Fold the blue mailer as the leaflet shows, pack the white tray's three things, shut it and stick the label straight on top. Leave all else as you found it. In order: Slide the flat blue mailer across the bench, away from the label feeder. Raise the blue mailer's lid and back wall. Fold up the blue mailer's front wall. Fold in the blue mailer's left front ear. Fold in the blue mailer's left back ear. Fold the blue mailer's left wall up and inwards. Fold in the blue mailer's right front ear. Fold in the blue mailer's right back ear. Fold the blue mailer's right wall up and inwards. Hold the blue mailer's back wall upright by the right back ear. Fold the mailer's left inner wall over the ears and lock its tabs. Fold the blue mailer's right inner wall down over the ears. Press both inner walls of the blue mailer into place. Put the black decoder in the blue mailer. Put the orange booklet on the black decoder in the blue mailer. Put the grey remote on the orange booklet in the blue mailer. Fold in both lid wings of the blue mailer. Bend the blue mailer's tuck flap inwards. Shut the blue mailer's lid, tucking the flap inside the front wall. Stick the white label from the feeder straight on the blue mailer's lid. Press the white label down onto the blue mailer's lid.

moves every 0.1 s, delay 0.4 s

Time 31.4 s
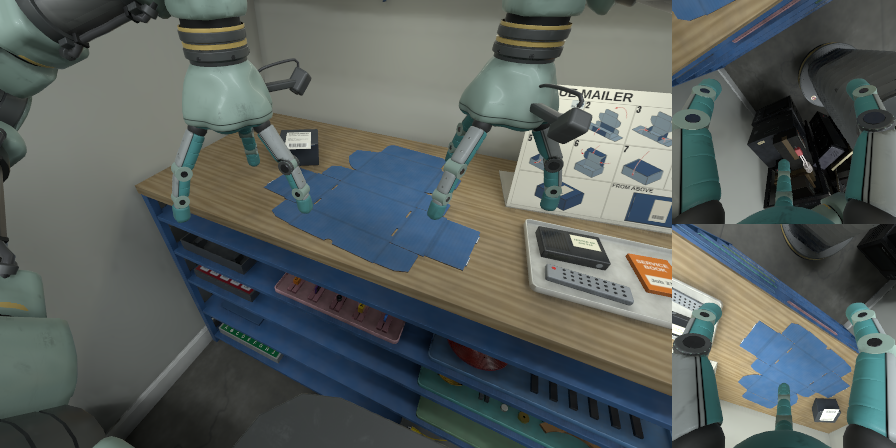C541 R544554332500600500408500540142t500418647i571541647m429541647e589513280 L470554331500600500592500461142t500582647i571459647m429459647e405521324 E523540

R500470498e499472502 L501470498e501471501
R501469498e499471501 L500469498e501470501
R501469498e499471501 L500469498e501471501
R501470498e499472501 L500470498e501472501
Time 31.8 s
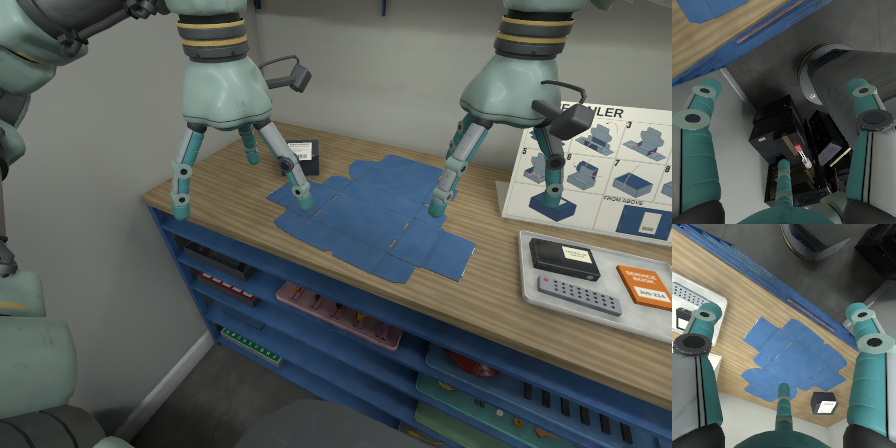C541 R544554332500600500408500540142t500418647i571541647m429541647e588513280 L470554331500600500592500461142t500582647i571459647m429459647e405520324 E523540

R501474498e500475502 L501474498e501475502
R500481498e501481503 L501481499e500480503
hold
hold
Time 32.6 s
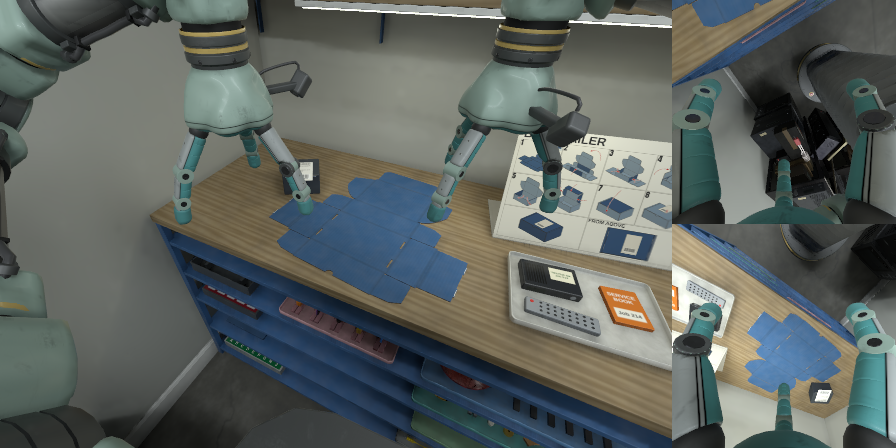C541 R544556332500600500408500540142t500418647i571541647m429541647e589515281 L470556331500600500592500461142t500582647i571459647m429459647e405523324 E523540

hold
B503504499
B509513497
B518524495
B526535493
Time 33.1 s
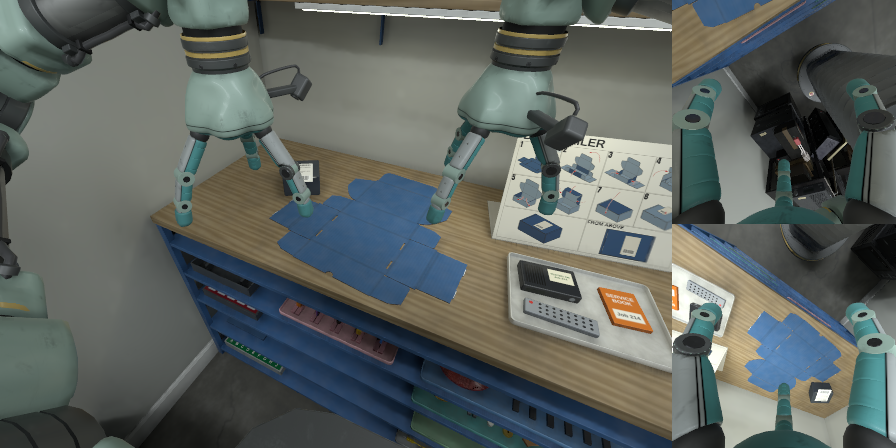C541 R544556332500600500408500540142t500418647i571541647m429541647e589515281 L470556331500600500592500461142t500582647i571459647m429459647e405523324 E523540

L495501506 B532543491
B536548490
B537550490
B535548490
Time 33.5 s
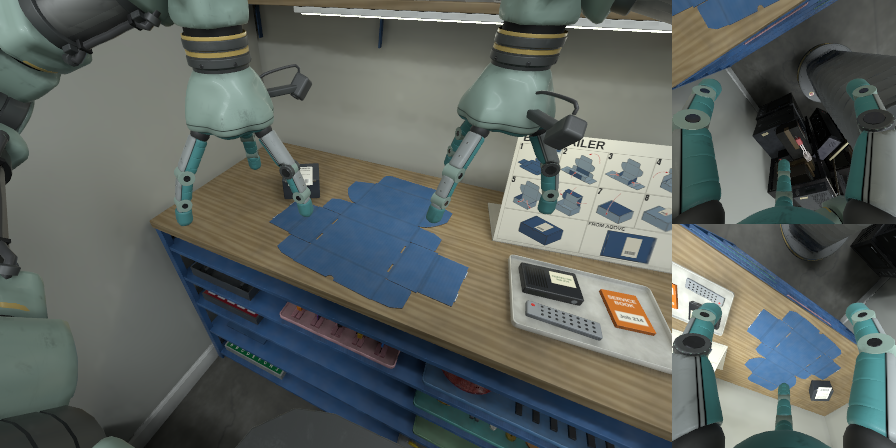C540 R544556333500600501408499540142t500418647i571541647m429541647e587516284 L470556332500600500592500461142t500582647i571459647m429459647e404523327 E523540

B532543490
B526535492
B519526495
B510514497
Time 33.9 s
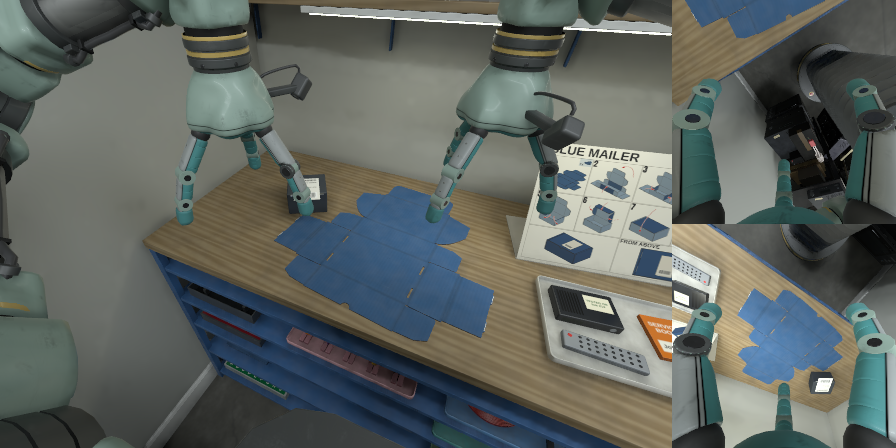C541 R544556332500600499408501540142t500418647i571541647m429541647e588515282 L470556331500600499592499461142t500582647i571459647m429459647e404523326 E523540

hold
hold
hold
hold
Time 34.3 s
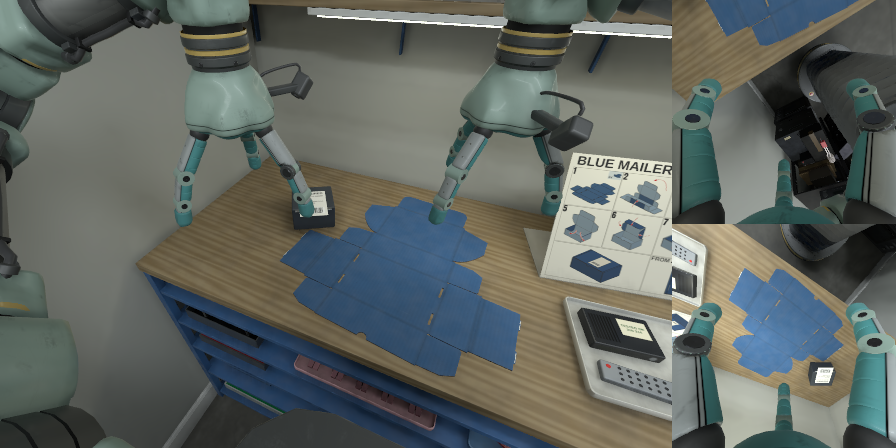C541 R545556331500600500408500540142t500418647i571541647m429541647e591515278 L470556330500600499592499461142t500582647i571459647m429459647e406522323 E523540

hold
hold
hold
hold
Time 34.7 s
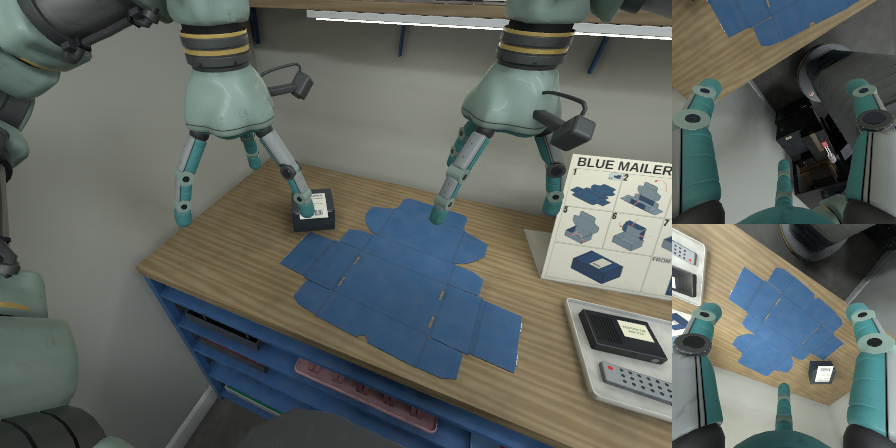C540 R544555331500600500408500540142t500418647i571541647m429541647e589515282 L470555330500600500592500460142t500582647i571459647m429459647e405523325 E523540

hold
L502498496
hold
hold
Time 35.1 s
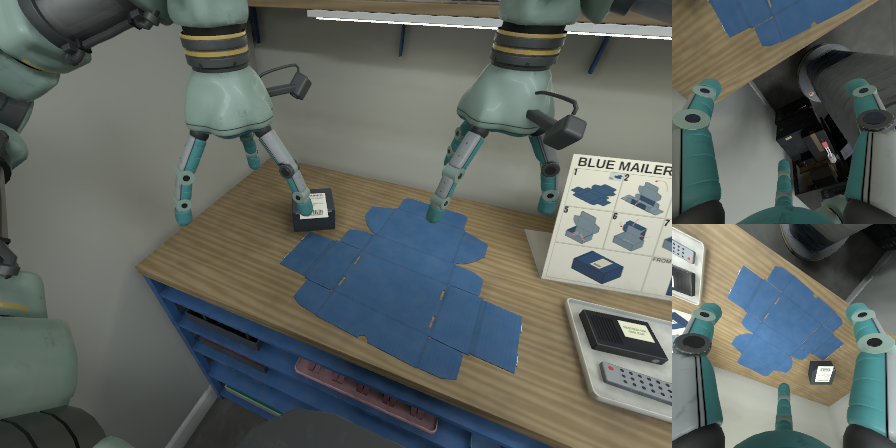C541 R544556332500600499408500540142t500418647i571541647m429541647e589515280 L470556331500600499592499461142t500582647i571459647m429459647e405523323 E523540

hold
hold
E492508
E472527
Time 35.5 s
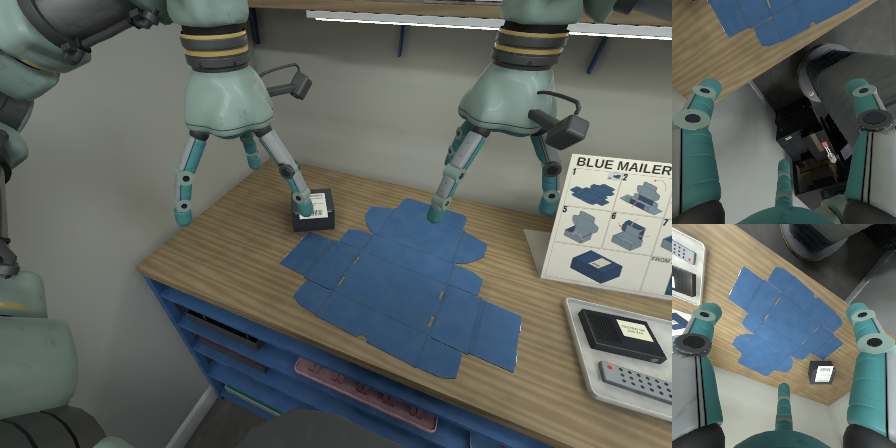C541 R544556332500600500408500540142t500418647i571541647m429541647e589515281 L470556331500600500592500461142t500582647i571459647m429459647e405523324 E523540

E448550
E436561
E446551
hold
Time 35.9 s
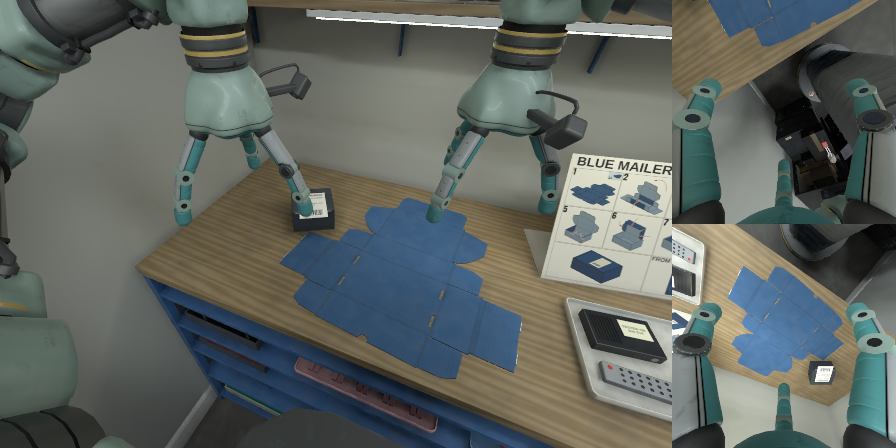C541 R542555332500600500408500538142t500418647i571541647m429541647e588515282 L468556330500600500593500462142t500582647i571459647m429459647e404523323 E522541

hold
hold
hold
hold
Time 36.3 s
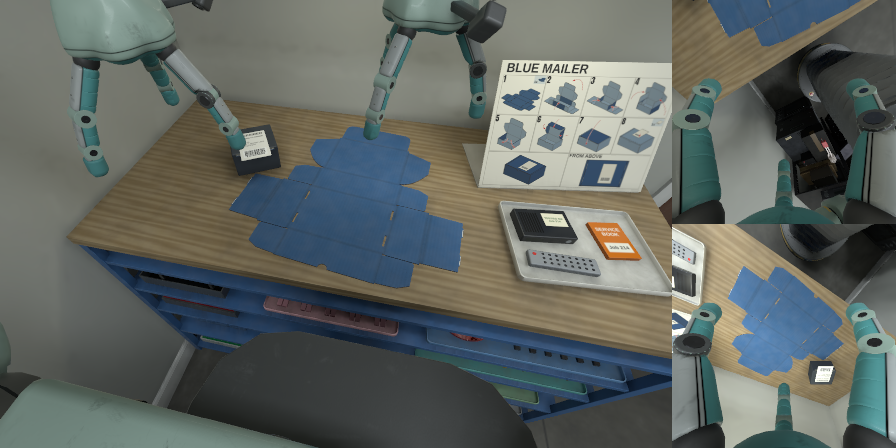C554 R517551343500600500401500516142t500418647i571541647m429541647e573510304 L445551323500600500599500485142t500582647i571459647m429459647e384518301 E509553

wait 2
Lt500492503i496502502m504502502
Lt500463510i487506506m512507506
Lt500431507i466516510m532519510
Lt500408489i448526507m550530507
Lt500420476i458521504m540524504
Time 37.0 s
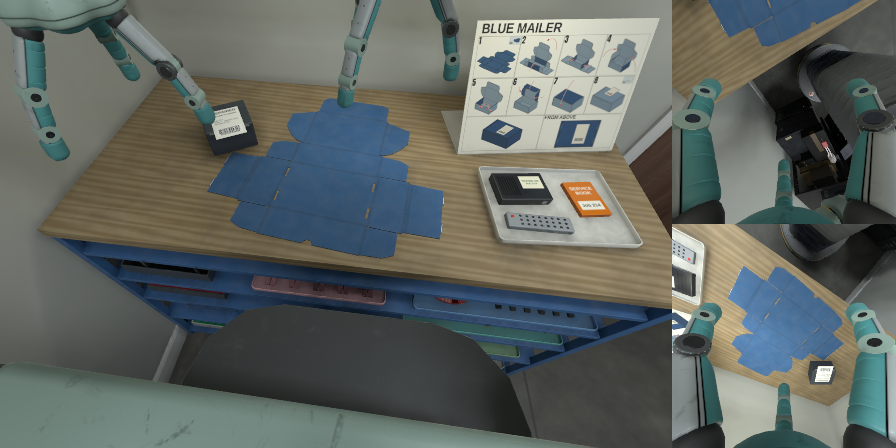C556 R513550344500600500401500513142t500418647i571541647m429541647e571510307 L442550322500600500599500488142t500582647i571459647m429459647e382517298 E507555

Lt500453478i475513500
Lt500482488m509505500
Lt500495496i492504498m508504498
Lt500506504i491506491m510505490
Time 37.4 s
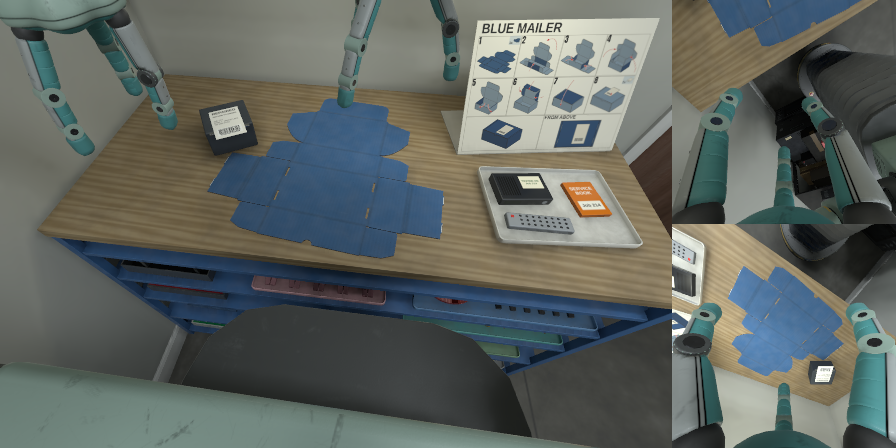C556 R513550344500600500401500513142t500418647i571541647m429541647e571510307 L442550322500600500599500488040t500502651i534477657m464480657e382517298 E507555

Lt500519511i493507474m509504473
Lt500527514i499505459m503501459
Lt500520508i508499462m493496463
Lt500516507
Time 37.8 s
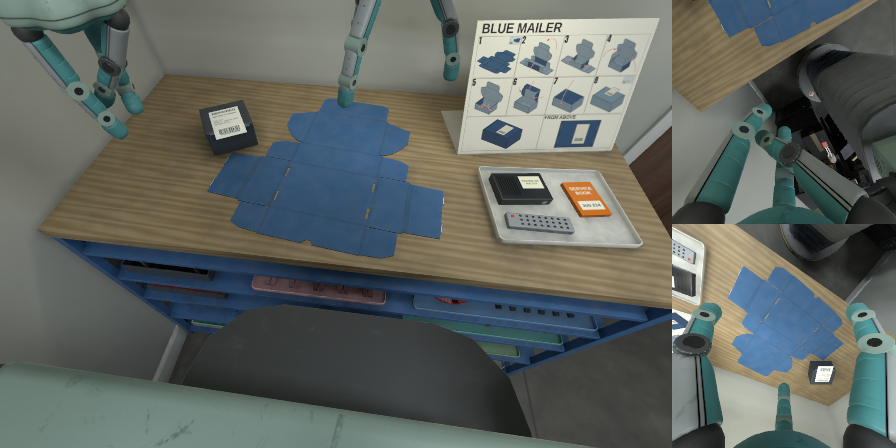C556 R513550344500600500401500513142t500418647i571541647m429541647e571510307 L442550322500600500599500488032t500471634i516486655m482490656e382517298 E507555

Li502497490m498497490
Lt500506502i502498497m498498497
Lm499499498
Rt500508503i497498502m503498502 Lt500504501
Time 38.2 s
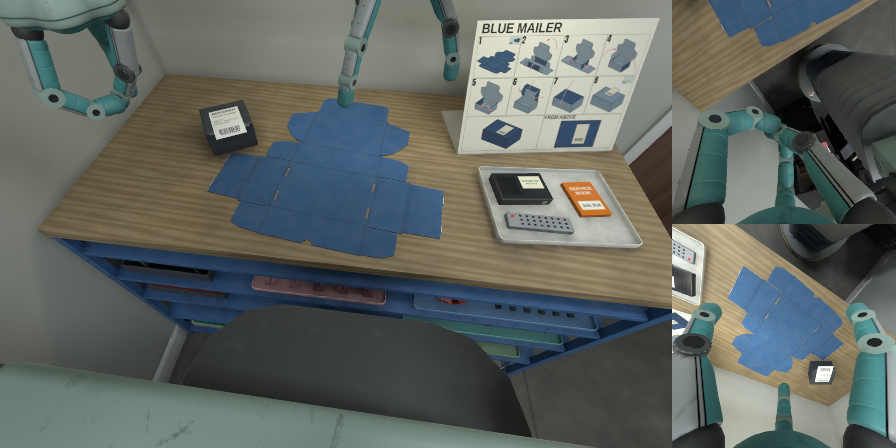C556 R513550344500600500401500513142t500418647i571541647m429541647e571510307 L442550322500600500599500488010t500492644i514493615m486493615e382517298 E507555

Rt500537510i482491507m517490507
Rt500569507i462482510m536479510
Rt500592489i451476507m547472507
Rt500580476i457479502m543474502
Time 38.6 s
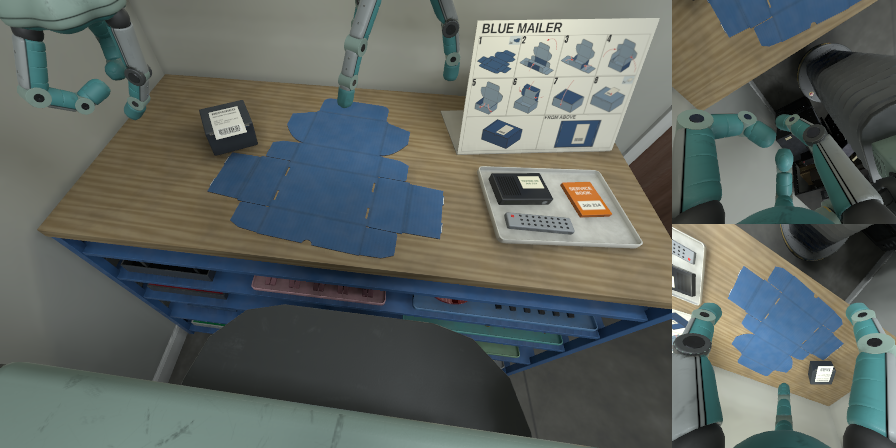C556 R513550344500600500401500513142t500418647i571541647m429541647e571510307 L442550322500600500599500488010t500499647i516490609m484491609e382517298 E507555

Rt500547478i472486499m527484499
Rt500518488i494498500m505497500
Rt500505496i497498499m502499499
Rt500496502i495495492m504498492
